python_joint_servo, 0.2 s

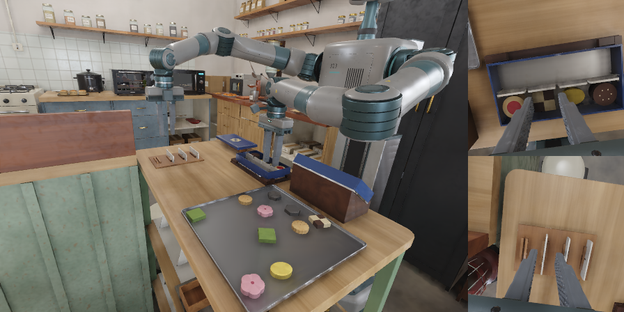R joints 106 27 -124 66 114 -72 119, 755 -267 112, 0 0 -100, -100 -4 0, 30. L joints 77 17 -88 119 77 -95 104, 445 -6 39, 0 0 -100, 4 -100 0, 42. Torso joints 680. Base. Camera 950 603 345, -47 -81 -35, -87 48 5
right.servo_j([1.843, 0.466, -2.166, 1.149, 1.998, -1.261, 2.073])
right.gripper.move(0.030)
left.servo_j([1.337, 0.290, -1.535, 2.085, 1.351, -1.654, 1.824])
left.gripper.move(0.042)
torso.move(0.680)
base.move(0.000, 0.000, 0.000)

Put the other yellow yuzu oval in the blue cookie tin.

left.servo_j([1.373, 0.294, -1.499, 2.097, 1.406, -1.679, 1.841])
